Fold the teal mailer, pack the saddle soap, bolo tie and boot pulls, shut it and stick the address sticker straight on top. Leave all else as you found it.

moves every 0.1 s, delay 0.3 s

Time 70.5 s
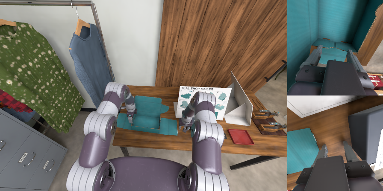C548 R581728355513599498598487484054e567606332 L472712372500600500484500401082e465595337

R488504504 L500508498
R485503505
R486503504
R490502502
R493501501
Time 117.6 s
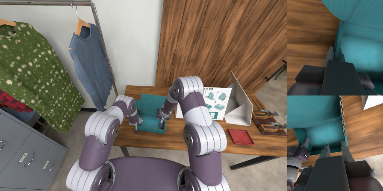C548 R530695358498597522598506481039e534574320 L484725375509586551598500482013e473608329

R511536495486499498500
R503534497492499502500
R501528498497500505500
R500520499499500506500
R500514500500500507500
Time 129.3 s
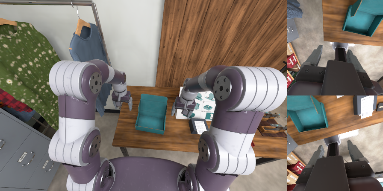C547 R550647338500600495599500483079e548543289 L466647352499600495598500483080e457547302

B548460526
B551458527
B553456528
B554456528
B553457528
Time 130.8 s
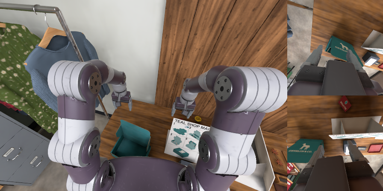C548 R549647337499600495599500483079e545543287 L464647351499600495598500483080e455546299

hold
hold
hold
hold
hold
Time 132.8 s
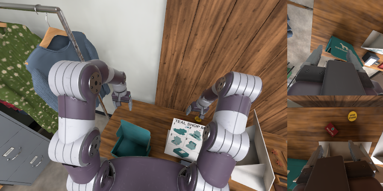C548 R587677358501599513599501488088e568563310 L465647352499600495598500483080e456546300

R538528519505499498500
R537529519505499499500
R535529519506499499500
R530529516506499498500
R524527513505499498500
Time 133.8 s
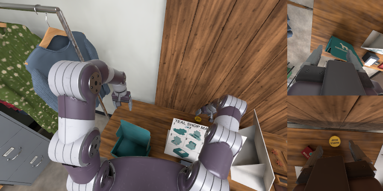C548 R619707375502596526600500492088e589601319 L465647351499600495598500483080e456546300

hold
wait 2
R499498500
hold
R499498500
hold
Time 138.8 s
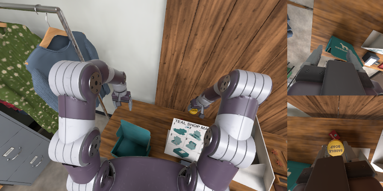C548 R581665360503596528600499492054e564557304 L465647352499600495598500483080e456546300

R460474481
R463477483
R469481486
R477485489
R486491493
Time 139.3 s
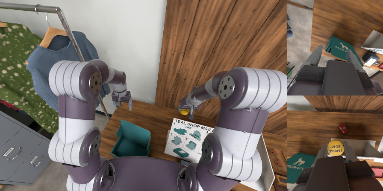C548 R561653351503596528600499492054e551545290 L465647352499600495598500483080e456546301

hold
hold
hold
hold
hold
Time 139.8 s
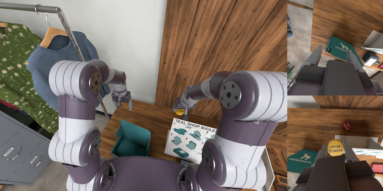C548 R551647347503596528600500492054e546541283 L465647352499600495598500483080e456547301

B495504497
B487511491
B477519484
B469526478
B461533473
B455538469
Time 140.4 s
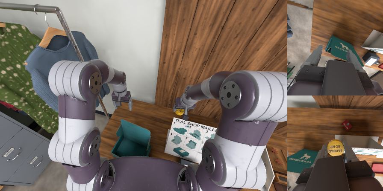C548 R551647346502596527600500492054e545541281 L464647351499600494598500483080e455546299

B452541466
B450543464
B449544464
B450543465
B454540468
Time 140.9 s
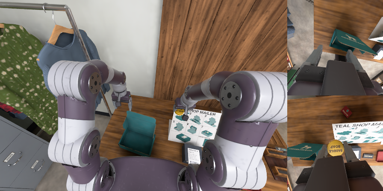C548 R551647347502596528600500492054e546541283 L465647352499600495598500483080e456546301

B458535471
B465529476
B473522481
B483515488
B492507494
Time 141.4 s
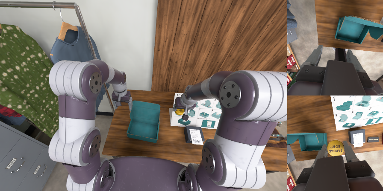C547 R552646348503596528600500492054e547541284 L465647352499600495598500483080e457547302

hold
hold
hold
hold
hold
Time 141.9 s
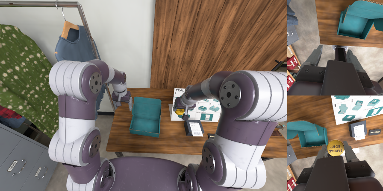C547 R552646348503596528600500492054e547541284 L465647352499600495598500483080e458547302

hold
hold
hold
hold
hold
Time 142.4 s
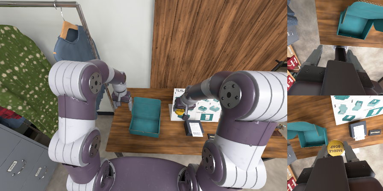C548 R551647347502596528600500492054e546541283 L465647352499600495598500483080e456546301

R492505499500501500500
R484512501
R476519503500501500500
R470524505500502501500
R465529505
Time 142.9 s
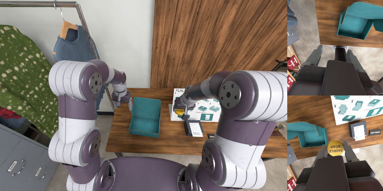C548 R550648347502596528600500491054e546541284 L465647352499600495598500483080e456546301

R462532505501501501500
R460532505501502501500
R459532505
R459533505500501501500
R460534506500501501500
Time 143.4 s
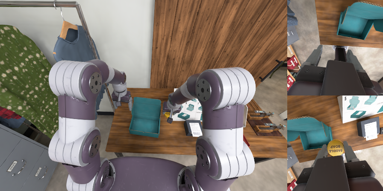C548 R537659350503596527599500489054e538548295 L465647352499600495598500483080e456546300

R461533507501502501500
R461533508
R462533509
R465534513
R475533521
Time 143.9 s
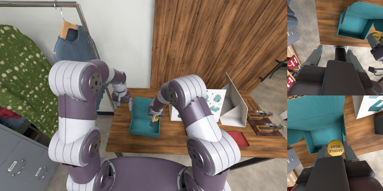C548 R516677354504596527599500486054e525563306 L465647352499600495598500483080e457546300

R486534528
R495539522
R499545511
R501545503
R501541501
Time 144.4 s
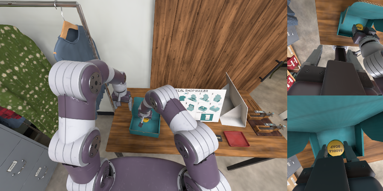C548 R500697363505596527599500485054e514582315 L465647352499600495598500483080e457546301

R501535500
R501528500
R501519500
R501512499500500500510
R501505499500501500509
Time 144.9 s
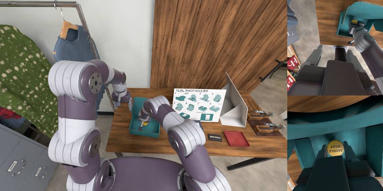C548 R499720366504596527599500485054e512603320 L465647352499600495598500483080e457546300

hold
hold
hold
hold
hold
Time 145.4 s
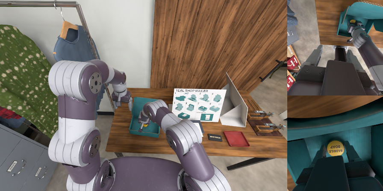C548 R499726366504596527599500484063e512609321 L465647352499600495598500483080e457546300

hold
R502499499
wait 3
R501490499
R501479499
R501467499
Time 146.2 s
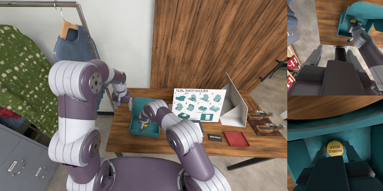C548 R500726366504596527599500484063e512609321 L465647352499600495598500483080e457546300

R501460498
R500456498
R501456498
R502455498497499500500
R505456496495499500500
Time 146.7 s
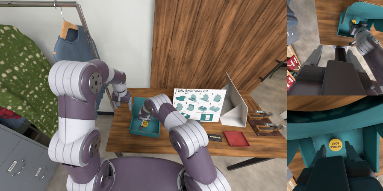C548 R500714366504596528599500484063e513598319 L465647352499600495598500483080e457546300

R514456493493498501500
R524456489493498501500
R534459486493499500500
R539462484493499500500
R542465484493499500500
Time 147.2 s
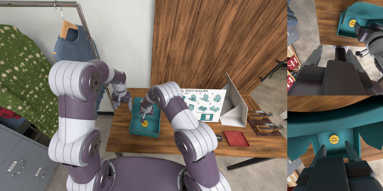C548 R502691365503597523599500486063e517578316 L465647352499600495598500483080e457546300

R542466484493499500500
R542466484492499500500
R542466484492499500500
R543466483493498500500
R542466483493498500500
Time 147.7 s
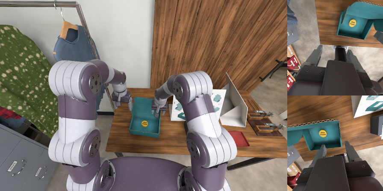C548 R523670357501599510599500488063e531560308 L465647352499600495598500483080e456546300

R539468484493499500500
R535472486493499500500
R529477488495499500500
R523481491
R513489494498500499500
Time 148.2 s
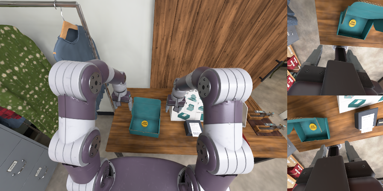C548 R544653349499600499600501491063e543550298 L465647352499600495598500483080e456546301

hold
hold
hold
hold
hold
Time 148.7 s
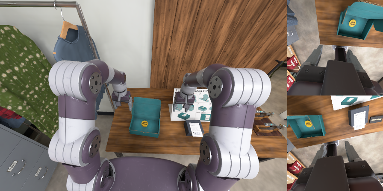C548 R552647346499600495600500491063e547547294 L465647352499600495598500483080e456546301

hold
hold
R499499499
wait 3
B503499500
B511496501
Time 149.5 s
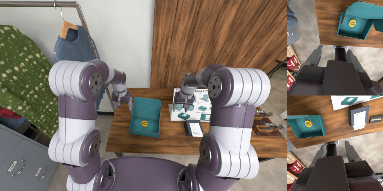C548 R551647346499600495600500491063e547547294 L465647352499600495598500483080e456546301

B522492502
B534488503
B545484503
B553481504
B558479504
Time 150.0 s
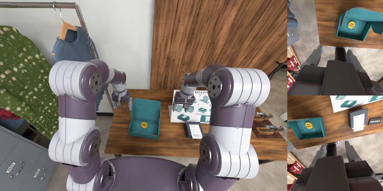C547 R552646347500600495600500491063e548547295 L465647353499600495598500483080e457547301

B561478505
B561478505
B559478504
B554480504
B547483504
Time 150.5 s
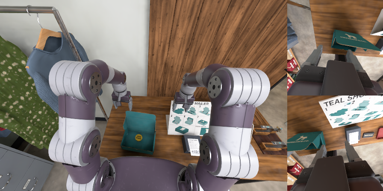C548 R551647347499600495600500491063e547547294 L465647352499600495598500483080e456547300

B537487503
B526491502
B514495501
hold
hold
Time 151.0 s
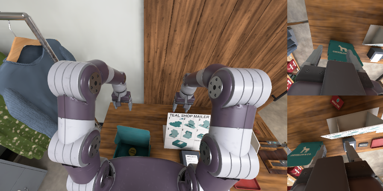C548 R551647345499600494600500491063e546547290 L465647351499600494598500483080e455546297

hold
hold
hold
hold
hold
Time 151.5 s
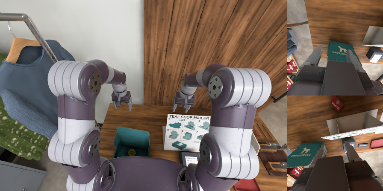C548 R551647347500600495600500491063e548547295 L465647352499600495598500483080e457546301

hold
R502507503501494500505
R505517510501488500510
R507527516501485500500
R509533521501485500506
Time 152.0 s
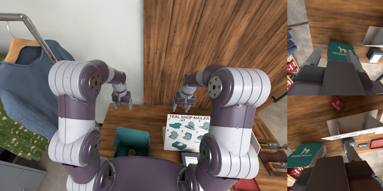C548 R551647347500600495600500492064e547547294 L465647352499600495598500483080e456546301

R511539524501485500500
R512543525502485500505
R513545525502484500500
R513544526502484500505
R513544527503485500500
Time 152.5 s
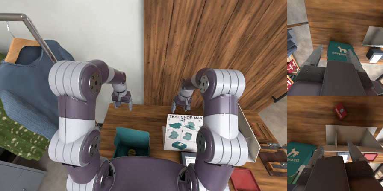C548 R556664357500600495598501519084e550557307 L465647352499600495598500483080e456546300

R512545527503485500503
R512545526502485500500
R512545526502485500500
R510542522503485500500
R508538517503486499500
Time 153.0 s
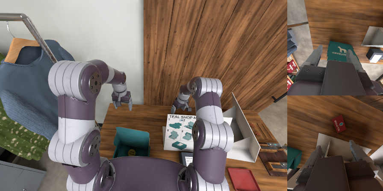C548 R562685369500600497590501543092e555578323 L465647352499600495598500483080e456546300

R504531509503490499500
R501524503502494500500
R500513501
hold
hold
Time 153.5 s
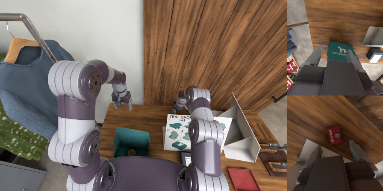C548 R566708379500600499577500564092e558599331 L465647351499600495598500483080e456546300

hold
R500506498500501500500
R500514497500502500500
R500523496500503500500
R500527498
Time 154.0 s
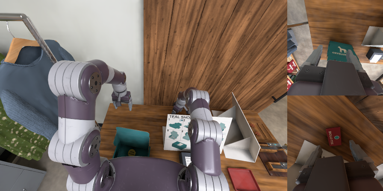C548 R567710380500600500576500565092e558602331 L465647351499600495598500483080e456546300

R500527498500502500500
R500522499
R500517499
R500512499
R500506499
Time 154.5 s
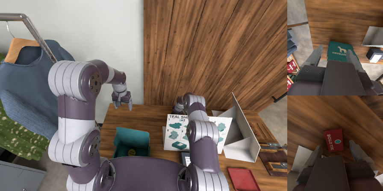C548 R567722379500600499578501562092e558613332 L465647351499600495598500483080e456546300

hold
hold
R499499499501500500460
R499499499501500500460
R500498499500500500460
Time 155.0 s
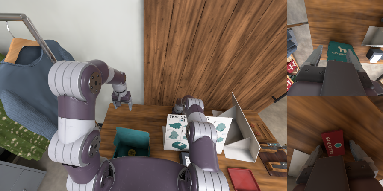C548 R567728379500600500578500562092e559619332 L465647351499600495598500483080e456546300

R500498499500500500460
R500499500500500500490
R500499499500500499490
R500499499500500499490
R499499499500500500500
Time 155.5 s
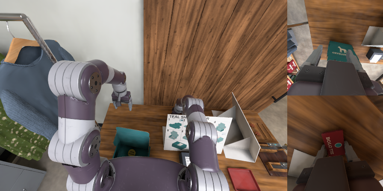C548 R567728378500600500578500562057e559618332 L465647351499600495598500483080e456546300

hold
hold
hold
R500489499
R500478499500501500500
R500466499500504500500
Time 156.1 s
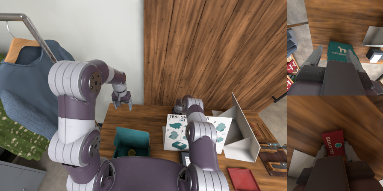C548 R567728379500600500578500562057e558618332 L465647351499600495598500483080e456546300

R499460498500507500500
R499452498500509500500
R499448498499510500500
R500446499499510500500
R500446498499509501500
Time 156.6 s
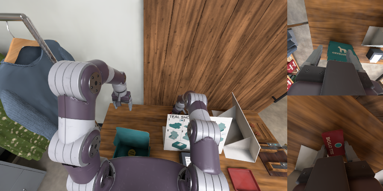C548 R567716379500600501582499558057e558607332 L465647351499600495598500483080e456546300

R499446497499509501500
R499446497499510500500
R498445496499510500500
R497446494499510500500
R496446491500510500500
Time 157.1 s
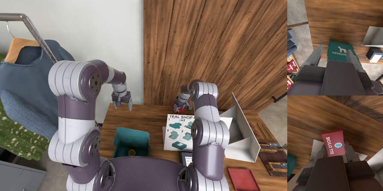C548 R567692378500600501590500545057e557585326 L465647351499600495598500483080e456546300

R494448488500509500500
R491450481499509501500
R488455474499510501500
R485463466499510500500
R482472459499510500500
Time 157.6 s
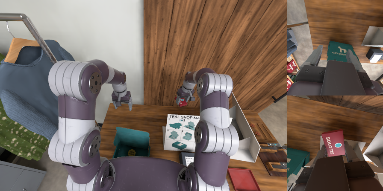C548 R565664376501600501596499528057e555567316 L465647351499600495598500483080e456546300

R479483454499509501500
R478492451499509501500
R478497450499510501500
R479499450499510500500
R484499455499509500500
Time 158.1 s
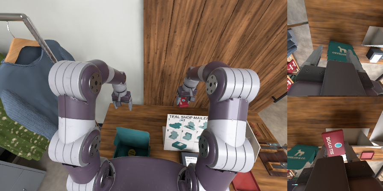C548 R557645358500600501600499510057e550550298 L465647352499600495598500483080e456546300

R491500462499508501500
R502504481
R510508498
R509507505
hold
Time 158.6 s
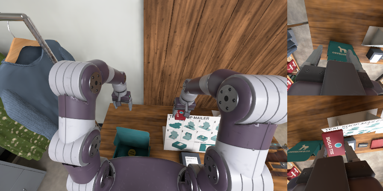C548 R548644335500600501600500493057e546542281 L465647352499600495598500483080e457547301

hold
hold
hold
hold
R500499500 B497501500
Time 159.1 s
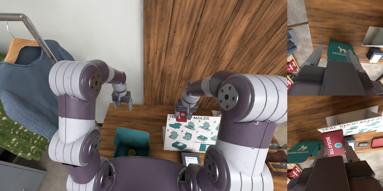C548 R551647335500600500600500492057e546543282 L465647352499600495598500483080e456546300

B489504499
B477509497
L498498495 B465513496
B455517496
B447520495
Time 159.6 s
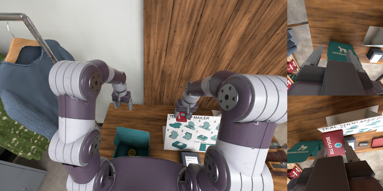C548 R550647334500600500600500492057e546543281 L465647351499600494598500483080e456546299

B441523494
B438524493
B439524493
B442523494
B446521495
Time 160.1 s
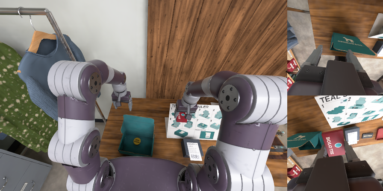C548 R551647335500600500600500492057e546543282 L465647351499600495598500483080e456546300

B454517495
B464513496
B476509498
B489505499
R502501504499500500500
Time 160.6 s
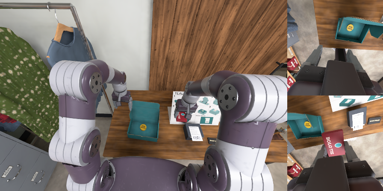C547 R551647336500600501600500492057e547543284 L465647353499600495598500483080e457547302

hold
hold
hold
R499498496
hold
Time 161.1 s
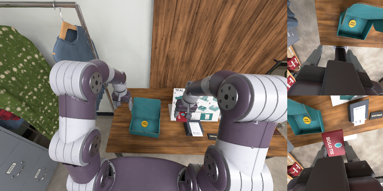C548 R551647335500600500600500492057e547543283 L465647352499600495598500483080e456547301

hold
hold
R494507500500501500500
R486515500
R479523501500501500500
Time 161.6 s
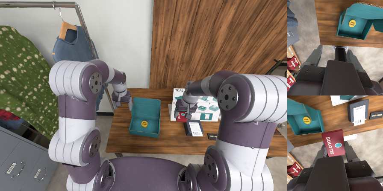C548 R551647335500600500600500492057e547543283 L465647352499600495598500483080e457547301

R474529502500502500500
R469534503
R466538504501501501500
R466540504501502501500
R466540504
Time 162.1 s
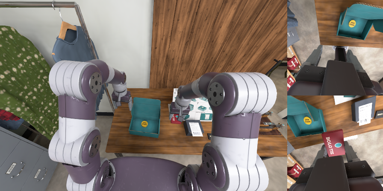C548 R545654336501600500600499490057e544547290 L465647352499600495598500483080e456547301

R465540504501501501500
R465540505501501501500
R466540508501502501500
R469540511
R477539519
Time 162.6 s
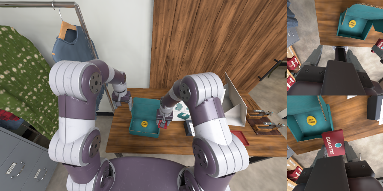C548 R526677339501600499599499487057e533559305 L465647352499600495598500483080e456546301

R487538526
R495541521
R500547512501500501500
R501547504
R501543501
